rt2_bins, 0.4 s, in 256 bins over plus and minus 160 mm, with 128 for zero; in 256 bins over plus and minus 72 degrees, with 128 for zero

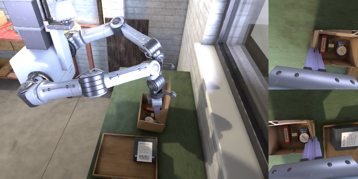R 627 -115 196, 11 1 -99, 10 -100 0, 2. L 628 115 193, 11 -1 -99, -7 -100 0, 2. Base. Camera 586 -842 1000, -9 74 -67, 99 11 0

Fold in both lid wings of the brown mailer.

0 111 132 115 130 104 117 255 111 122 114 127 105 139 255 128 128 128
